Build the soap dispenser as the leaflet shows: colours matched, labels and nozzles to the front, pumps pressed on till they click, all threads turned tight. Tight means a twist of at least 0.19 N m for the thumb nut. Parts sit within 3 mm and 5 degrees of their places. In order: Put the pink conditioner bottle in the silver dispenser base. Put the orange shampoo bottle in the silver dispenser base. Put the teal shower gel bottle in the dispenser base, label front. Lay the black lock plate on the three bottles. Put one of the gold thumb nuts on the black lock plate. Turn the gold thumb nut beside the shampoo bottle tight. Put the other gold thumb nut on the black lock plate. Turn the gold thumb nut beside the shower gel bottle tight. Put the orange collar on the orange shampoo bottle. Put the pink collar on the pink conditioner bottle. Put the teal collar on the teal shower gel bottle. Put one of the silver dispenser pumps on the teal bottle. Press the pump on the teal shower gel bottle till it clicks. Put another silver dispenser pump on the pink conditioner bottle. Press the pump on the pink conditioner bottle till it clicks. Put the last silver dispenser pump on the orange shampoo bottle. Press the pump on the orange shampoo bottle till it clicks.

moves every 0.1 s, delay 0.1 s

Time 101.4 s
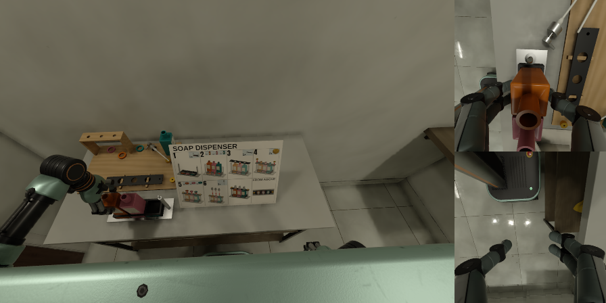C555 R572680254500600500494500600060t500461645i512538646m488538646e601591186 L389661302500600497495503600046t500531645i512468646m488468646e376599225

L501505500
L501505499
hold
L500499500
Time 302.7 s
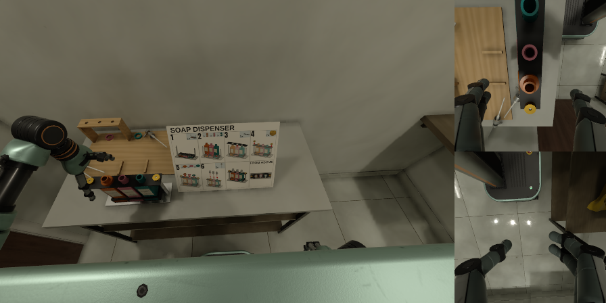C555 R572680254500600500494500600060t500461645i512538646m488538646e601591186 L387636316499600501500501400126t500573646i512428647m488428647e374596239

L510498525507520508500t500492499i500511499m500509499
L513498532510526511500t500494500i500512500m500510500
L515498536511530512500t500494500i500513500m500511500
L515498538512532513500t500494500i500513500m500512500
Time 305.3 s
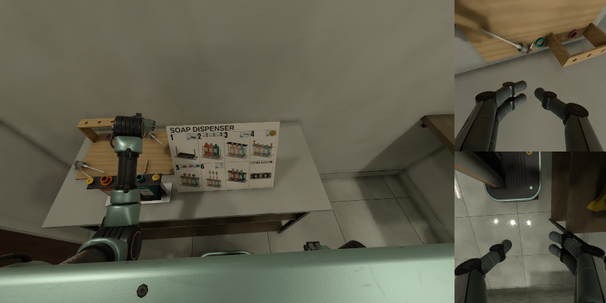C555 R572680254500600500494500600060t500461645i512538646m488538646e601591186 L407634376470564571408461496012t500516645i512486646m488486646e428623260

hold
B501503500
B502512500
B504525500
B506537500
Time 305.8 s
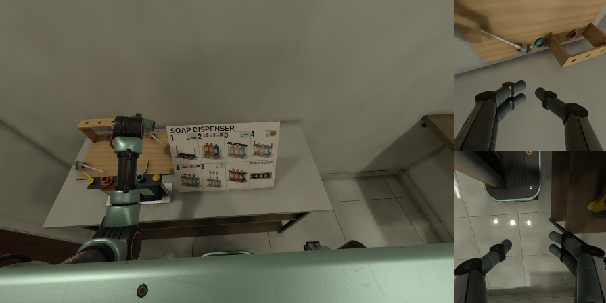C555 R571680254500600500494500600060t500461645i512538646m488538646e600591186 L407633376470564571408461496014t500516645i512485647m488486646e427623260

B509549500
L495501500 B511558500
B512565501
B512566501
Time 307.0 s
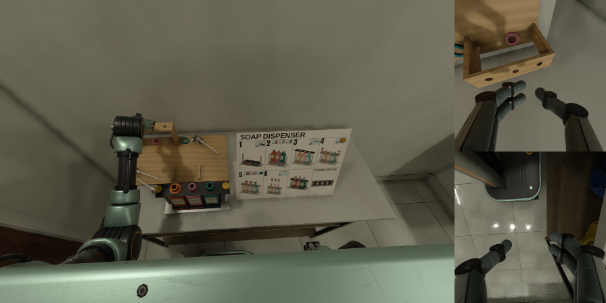C555 R573680253501600500494500600060t500461645i512538646m488538646e603591186 L408634376470564571408462496014t500516645i512485647m488485646e430623260

hold
hold
hold
hold
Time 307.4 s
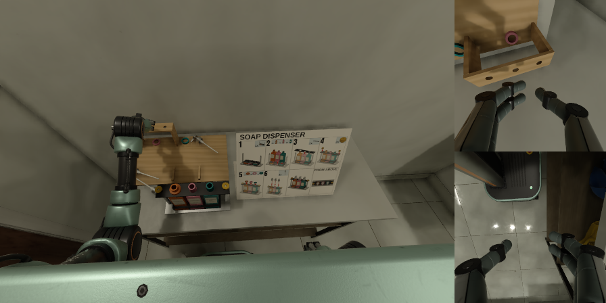C555 R571680254500600500494500600060t500461645i512538646m488538646e600591186 L407633376470564571408461496014t500516645i512485647m488485646e427623260

hold
hold
hold
L499502493
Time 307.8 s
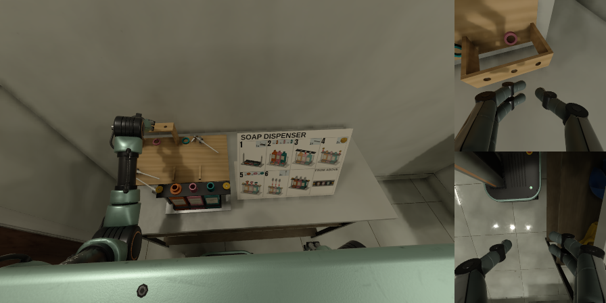C555 R572680254500600500494500600060t500461645i512538646m488538646e601591186 L407634376470564571408461496014t500516645i512485647m488485646e429623260

L498509488
L501523485
L505535485
L502546486
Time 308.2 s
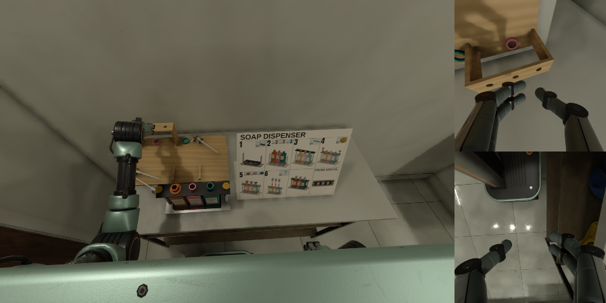C555 R572680254500600500494500600060t500461645i512538646m488538646e601591186 L407638373470564571408461496014t500516645i512485647m488485646e428624256

L497548492
L494549506
L495542522501500500500
L495532529
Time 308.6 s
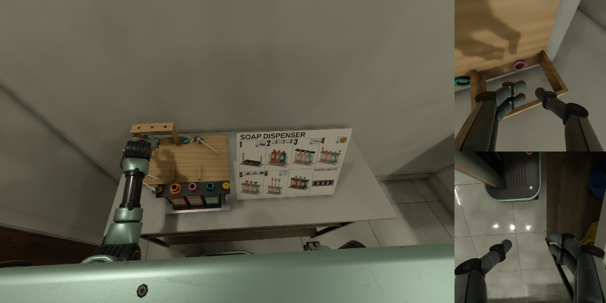C555 R572680254500600500494500600060t500461645i512538646m488538646e601591187 L407657371470564571408461496014t500516645i512485647m488485646e429626250

L494524526
L495514518
L496508510
hold
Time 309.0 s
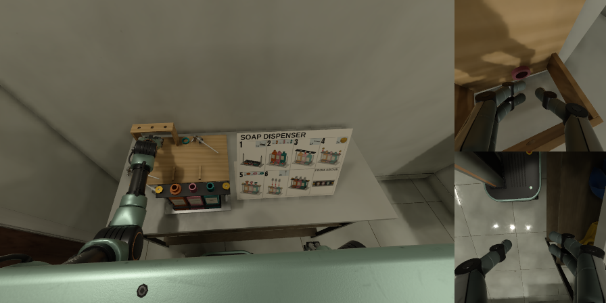C555 R572680253500600500494500600060t500461645i512538646m488538646e601591186 L405669381470563571408461496014t500516645i512485647m488485646e429623260

hold
hold
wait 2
L499500500
L498501502
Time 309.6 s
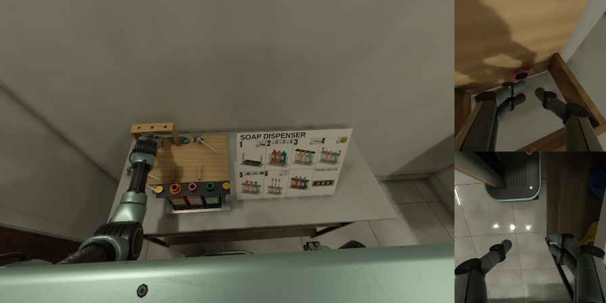C555 R572680254500600500494500600060t500461645i512538646m488538646e601591186 L404669382470563571408461496014t500516645i512485647m488485646e429622262

L498502503
L498502503
L498503503
L498503503
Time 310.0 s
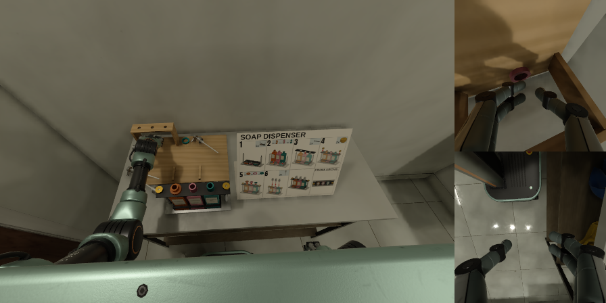C555 R572680254500600500494500600060t500461645i512538646m488538646e601591186 L404671383470563571408461496014t500516645i512485647m488485646e429622263

L499503502
L498502502
L498502503
L498502503
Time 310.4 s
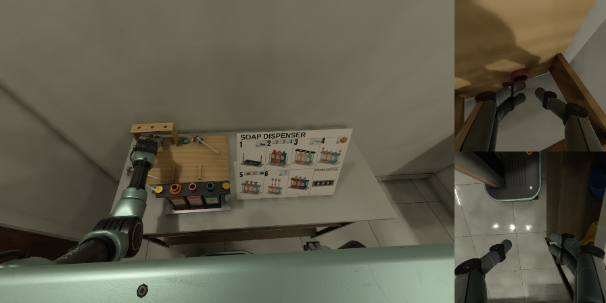C555 R572680254500600500494500600060t500461645i512538646m488538646e601591186 L403672385470564571408461496014t500516645i512485647m488485646e428621265

L499503503
L498502503
L499502502
L499503500
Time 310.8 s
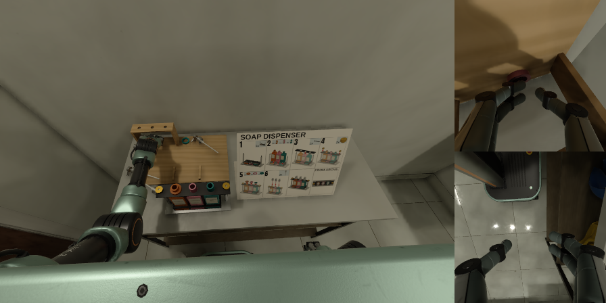C555 R572680254500600500494500600060t500461645i512538646m488538646e601591186 L402673386470563571408461496014t500516645i512485647m488485646e428620267

L500505499
L500505499
L500499499
L499498498
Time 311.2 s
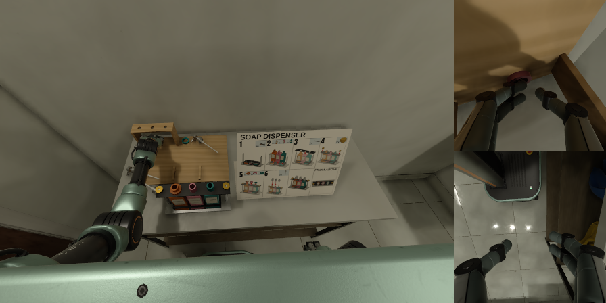C555 R572680254500600500494500600060t500461645i512538646m488538646e601591187 L402675387470563572408461495013t500516645i512487646m488485646e428619269

Li500497501
Li500499500
L500499499
hold
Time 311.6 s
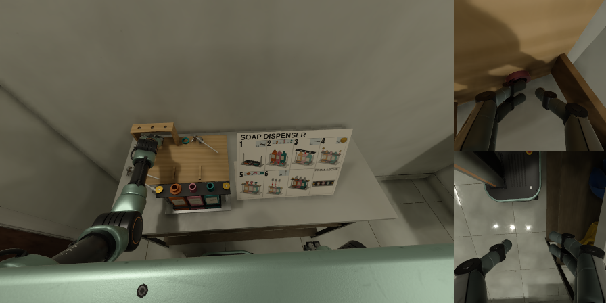C555 R572680254500600500494500600060t500461645i512538646m488538646e601591186 L402674387470564571408461496014t500516645i512485647m488485646e428619268

hold
hold
L500498499
hold
hold
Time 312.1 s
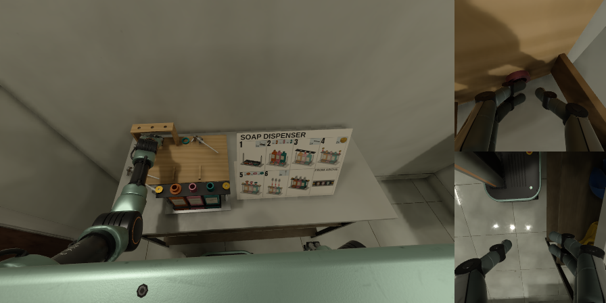C555 R572680254500600500494500600060t500461645i512538646m488538646e601591186 L402674387470564571408461496014t500516645i512485646m488485646e428619268

L500499496
L500499491
L499499486
L499498482
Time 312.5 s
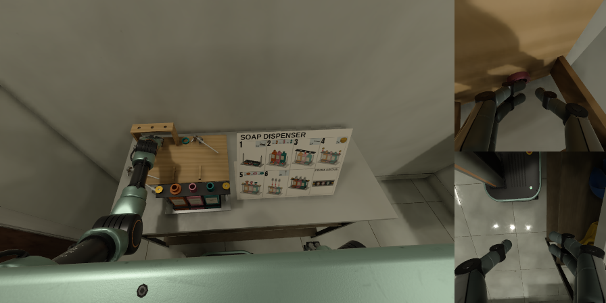C555 R572680253500600500494500600060t500461645i512538646m488538646e601591186 L402674385470564571408461496014t500516645i512485646m488485646e428620266

L500499480
L500499480
L500500481
L500500481
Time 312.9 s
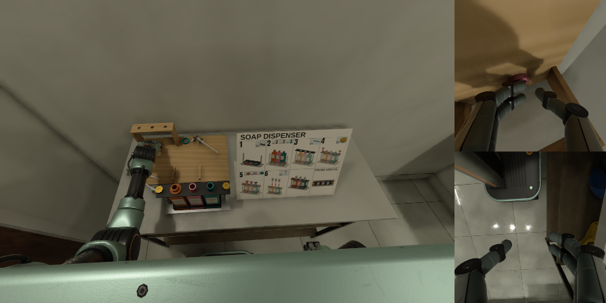C555 R572680254500600500494500600060t500461645i512538646m488538646e601591186 L402674377470563571408461496014t500516645i512485646m488485646e428623258

L500500481
L500500481
L500500481
L500500480
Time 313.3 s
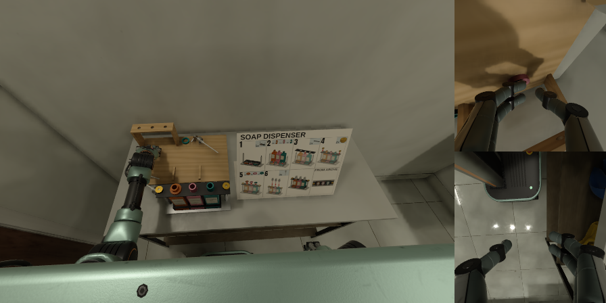C555 R572680254500600500494500600060t500461645i512538646m488538646e601591186 L403674370470563571408461496014t500516645i512486646m488485646e427626251

L500500481i500499501
L500499481
L501499485
L500500488
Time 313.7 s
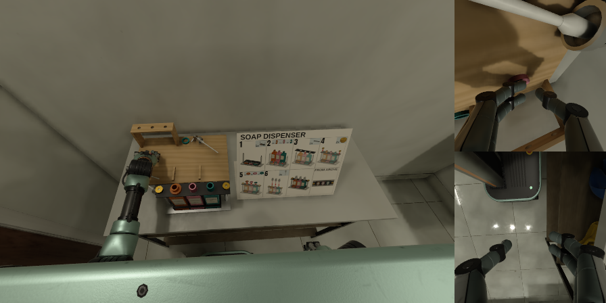C555 R572680254500600500494500600060t500461645i512538646m488538646e601591186 L403674362470563571408461496014t500516645i512486647m488485646e426627243

L500500494i500499500
L500499498
L500494500i500498500
L500488500
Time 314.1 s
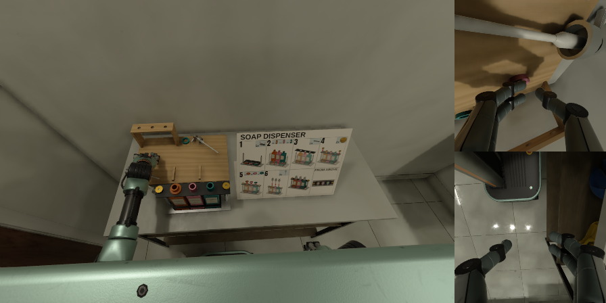C555 R572680254500600500494500600060t500461645i512538646m488538646e601591186 L403674360470563571408461496014t500516645i512485647m488485646e426627240

L499481500i500499500
L500478499i500501500
L500484499i500501500
hold
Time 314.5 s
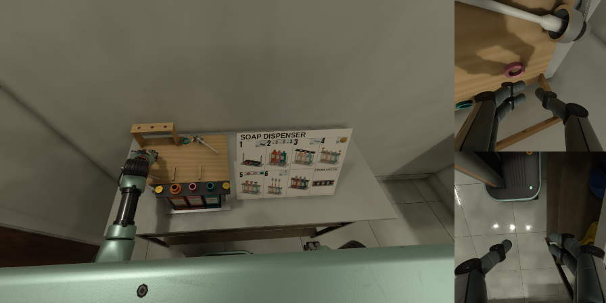C555 R572680254500600500494500600060t500461645i512538646m488538646e601591186 L403666360470563571408461496014t500516645i512484647m488485646e425627239

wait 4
Lm500499500
Lt500508503i500492503m500491503
Lt500527506i500473505m500475505
Lt500543504i500461504m500453503
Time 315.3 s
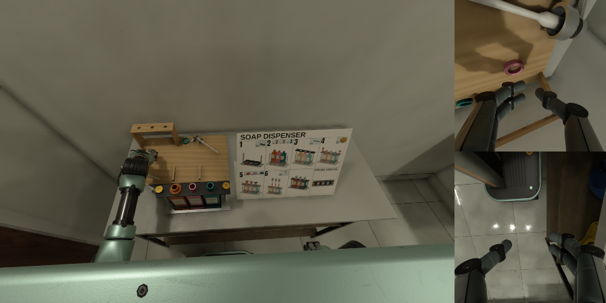C555 R572680254500600500494500600060t500461645i512538646m488538646e601591186 L403666360470563571408461496017t500518646i512484647m488484647e425627239

Lt500548498i500460500m500452498
Lt500534495i500465496m500465496
Lt500519495i500476495m500481495
Lt500508497i500486496
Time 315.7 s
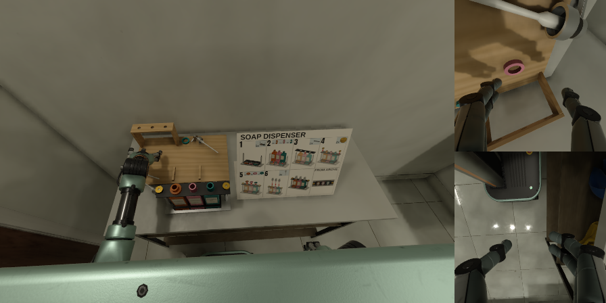C555 R572680254500600500494500600060t500461645i512538646m488538646e601591186 L403666360470563571408461496112t500567649i512440651m488434649e425627239

Lt500504498
L499499500499499500500t500498499i500502499m500503499
L499500500497498498500t500489500i500511500m500511500
L500501501494496495500t500488500m500512500
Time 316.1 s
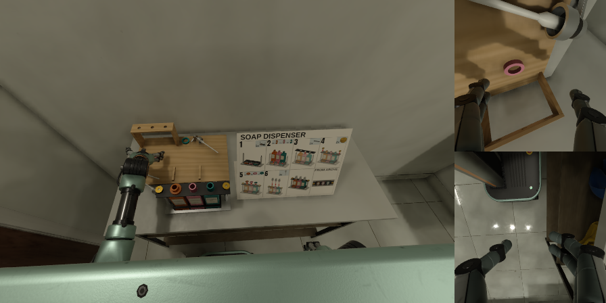C555 R572680254500600500494500600060t500461645i512538646m488538646e601591186 L403666360470564571408461495126t500574646i512427647m488428647e425627239

L501502502489492490500t500489499i500510499m500511499
L501503503484488486500t500493499i500510499m500511499
L502503504479485483500t500494500i500510500m500511500
L501504504477484482500t500495500i500511500m500513500
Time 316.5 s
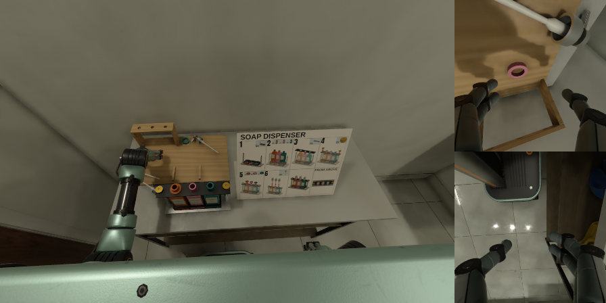C555 R572680254500600500494500600060t500461645i512538646m488538646e601591187 L403667361472576558404472490101t500560645i512442647m488443646e425626248

L501504505476483481500t500494500i500512499m500513496
L501506504477484482500t500493500i500511496m500512493
L501504504478485482500t500492500i500512490m500514485
L500504502480486484500t500491499i500513485m500511487
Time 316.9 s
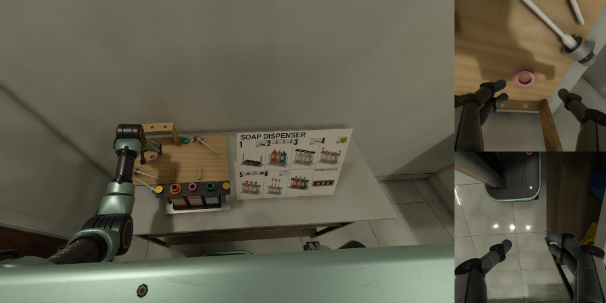C555 R572680254500600500494500600060t500461645i512538646m488538646e601591186 L404670362485596525404492474079t500553646i512455646m488459643e422618268

L500502501485489488500t500491496i500511488m500504494
L501501500491493492500t500491492i500504493m500502497
L500500499495497496500t500490488i500502498m500501499
Lt500489490i500499499m500500498
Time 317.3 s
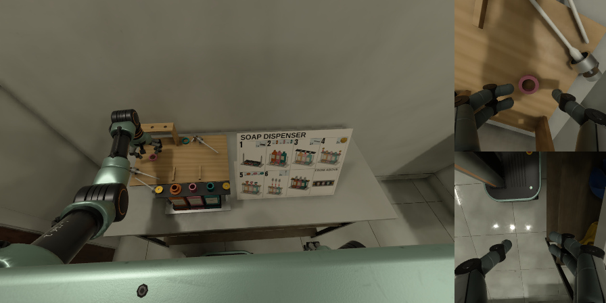C555 R572680253500600500494500600060t500461645i512538646m488538646e601591186 L405672362500600502408501460056t500542642i512469631m488468632e419607283

L500499499500500500500t500495499i500503499m500503499
Lt500501500i500501500m500501500
Lt500500496
Lt500498494
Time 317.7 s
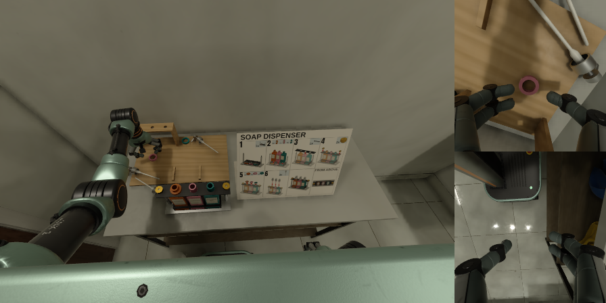C555 R572680253500600500494500600060t500461645i512538646m488538646e601591186 L405672362502600500409502459046t500534635i512471630m488471630e419606284

Lt500500499i500501500m500501500
Lt500498500i500503499m500503499
L500500499t500500501i500500499m500500499
L500503499t500498498i500499500m500499500
L500507499
L500513500
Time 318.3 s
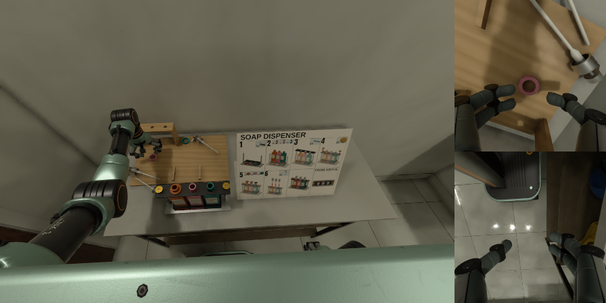C555 R572680253500600500494500600060t500461645i512538646m488538646e601591186 L405673362502600500409502459044t500532631i512471630m488471630e419606284

L501517500501501500500
L501516499
L501511499
L500505499
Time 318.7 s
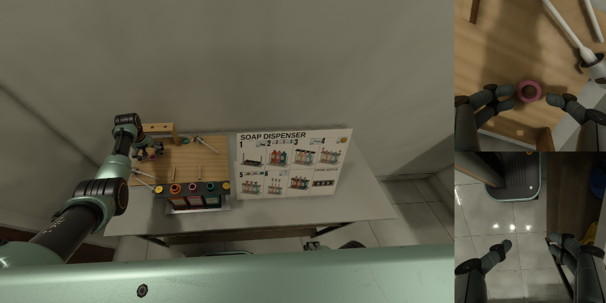C555 R572680253500600500494500600060t500461645i512538646m488538646e601591186 L405679362502600501408502460043t500531629i512470631m488471630e420605285

hold
hold
hold
L500500499
L500502499
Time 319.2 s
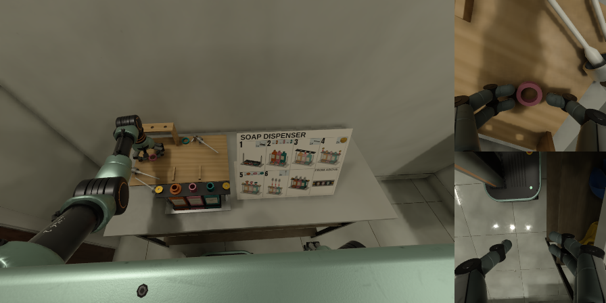C555 R572680253500600500494500600060t500461645i512538646m488538646e601591186 L405680362502600501408502460043t500531629i512470631m488471630e420605285

L500503500
L500504500500499500500
L500504499
L500504499
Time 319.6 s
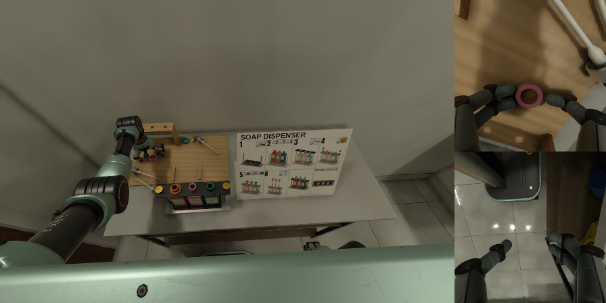C555 R572680253500600500494500600060t500461645i512538646m488538646e601591186 L405682362502600501409502459043t500531629i512470631m488471630e420604286

hold
L500499499
hold
hold
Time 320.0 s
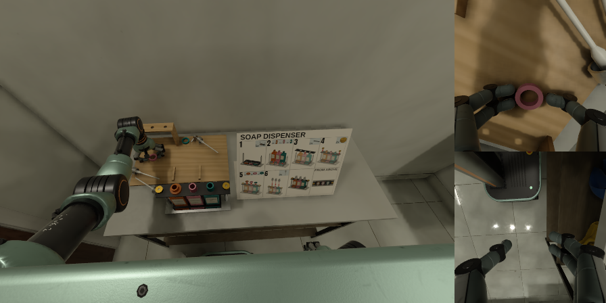C555 R572680254500600500494500600060t500461645i512538646m488538646e601591186 L405683363501600501409502459043t500531629i512470630m488471630e420604287

hold
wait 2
Lt500496500i500503500m500503500
Lt500488500i500512500m500511500
Lt500498500i500501500m500501500
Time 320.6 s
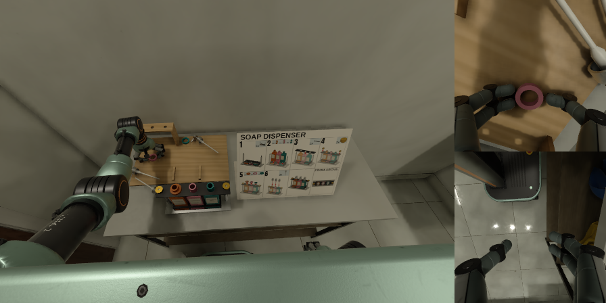C555 R572680253500600500494500600060t500461645i512538646m488538646e601591186 L405683362501600501409502459043t500531629i512471631m488471630e420604286

Lt500497499i500502499m500502499
Lt500497498i500501498m500502498
hold
Lt500496499i500503499m500504499
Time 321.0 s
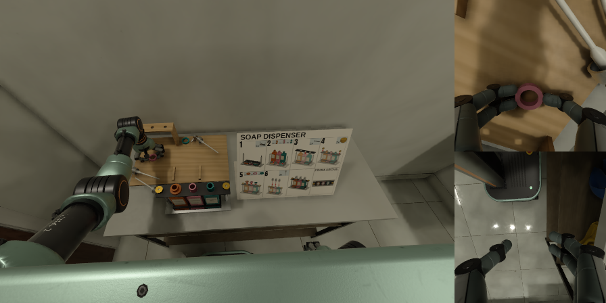C555 R572680253500600500494500600060t500461645i512538646m488538646e601591186 L405683362502600501409502459034t500526629i512474630m488474630e420604286

Lt500496499i500504499m500505499
hold
L500498499
L500494499
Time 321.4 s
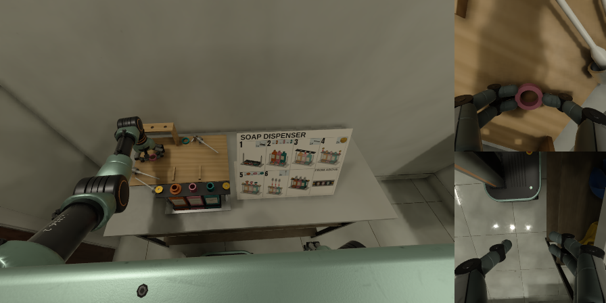C555 R572680253500600500494500600060t500461645i512538646m488538646e601591186 L405683362502600501409502459033t500525629i512475630m488475630e420604286

L500488498
L499478495500498500500
L498469489500494500500
L497465478500487500500
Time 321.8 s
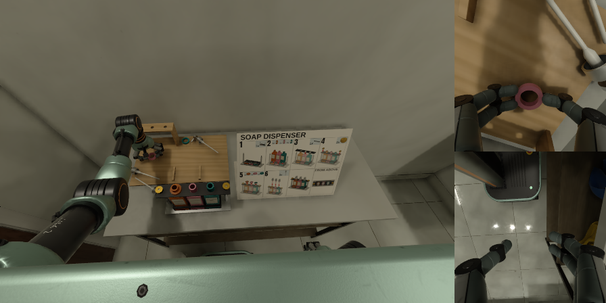C555 R572680253500600500494500600060t500461645i512538646m488538646e601591186 L405678362502600501409502458033t500525629i512476630m488475630e420606284

L496468466499481500500
L495469458500477500500
L495469455501475500500
L494468453502474500500
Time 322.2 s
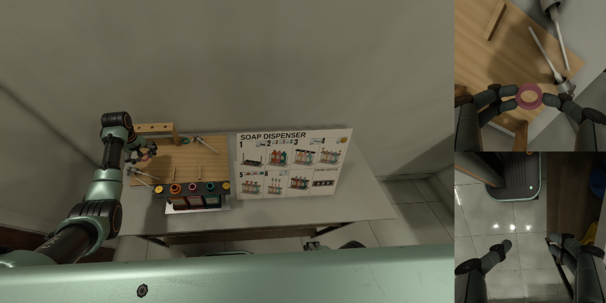C555 R572680253500600500494500600060t500461645i512538646m488538646e601591186 L404665350501600502421502438033t500525629i512476630m488475630e415614271

L494469454503474500500
L494468455504474500500
L494468455504475500500
L494468454502474499500
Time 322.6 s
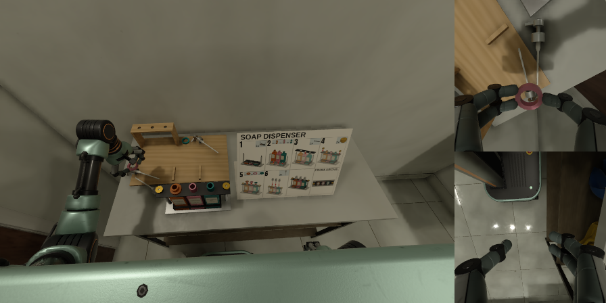C555 R572680254500600500494500600060t500461645i512538646m488538646e601591186 L402652332499600507448505414033t500525629i512476630m488475630e403618252

L495469455499474498500
L495470458497475497500
L495473463495478497500
L496477469495482497500
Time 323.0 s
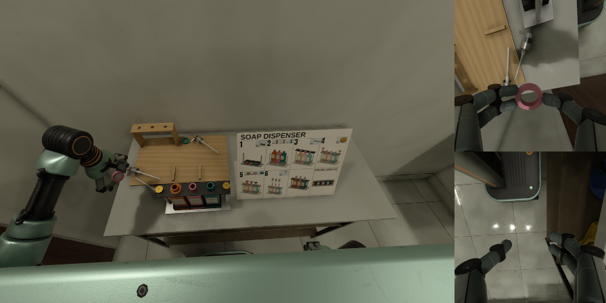C555 R572680254500600500494500600060t500461645i512538646m488538646e601591187 L400639314497600508481507402033t500525629i512476630m488475630e383607237

L497484478496487497500
L498490487498492498500
L499495495499496499500
hold
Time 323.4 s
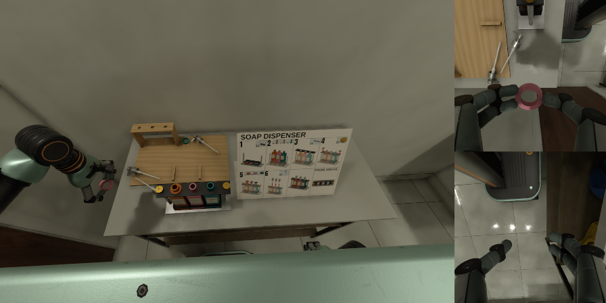C555 R572680254500600500494500600060t500461645i512538646m488538646e601591187 L399633304499600502501502400033t500525629i512476630m488475630e368587232

hold
hold
hold
hold
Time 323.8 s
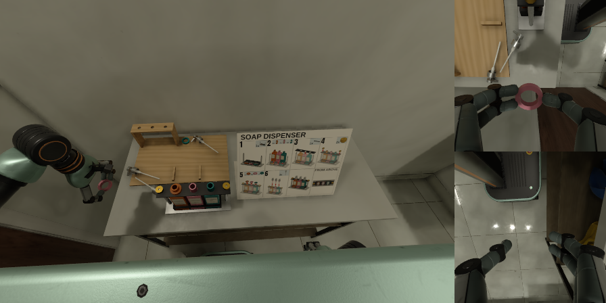C555 R572680254500600500494500600060t500461645i512538646m488538646e601591186 L399632304499600502502502400033t500525629i512476630m488475630e367586232

L501499500
hold
hold
hold
B500497500
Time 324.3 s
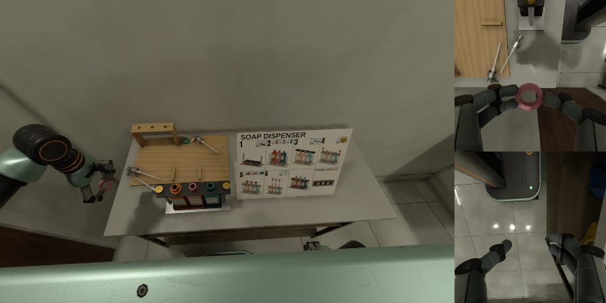C555 R572680254500600500494500600060t500461645i512538646m488538646e601591186 L399632304499600502502502400033t500525629i512476630m488475630e367587232

B500488500
B501475500
B501461500
L507497500 B501449500
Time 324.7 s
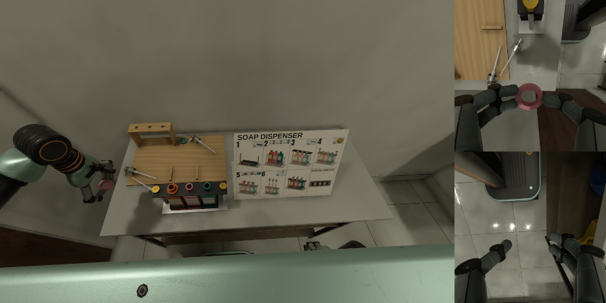C555 R573679254501600500495500600060t500461645i512538646m488538646e602591187 L400633304500600502502502400033t500525629i512476630m488475630e368587232

B501440500
B501434501
B501433501
B501433500
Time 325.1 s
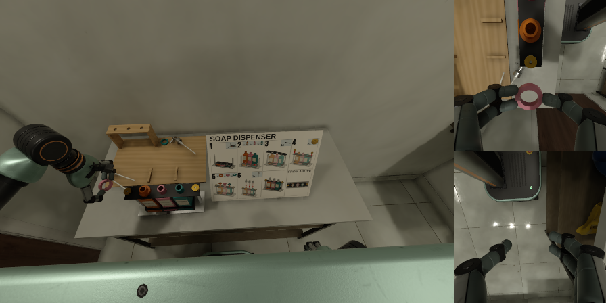C555 R572680254500600500494500600060t500461645i512538646m488538646e598591186 L399632304499600502502502400033t500525629i512476630m488475630e364587232

B502437500
Lt500495498i500502500 B502445500
B501452501
B500463500
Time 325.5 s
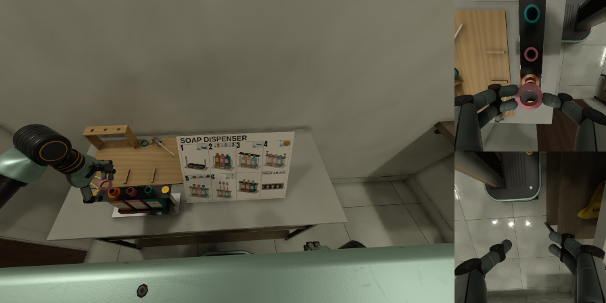C555 R572680254500600500494500600060t500461645i512538646m488538646e598591186 L398632304499600502502502400033t500525629i512475630m488475630e364587231

L498500499500500499500 B500477500
hold
hold
hold
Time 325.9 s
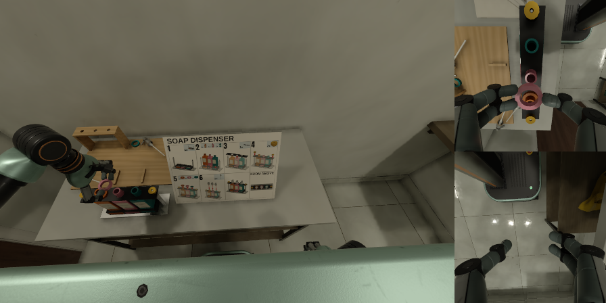C555 R571680254500600500494500600060t500461645i512538646m488538646e599591186 L398632304499600502502502400033t500525629i512475630m488475630e365587232

hold
hold
hold
hold
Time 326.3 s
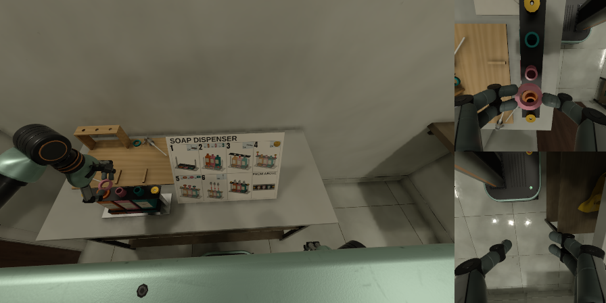C555 R572680254500600500494500600060t500461645i512538646m488538646e602591186 L399632304500600502502502400033t500525629i512475630m488475630e368587232

hold
hold
L495511498
L492520497500499500500
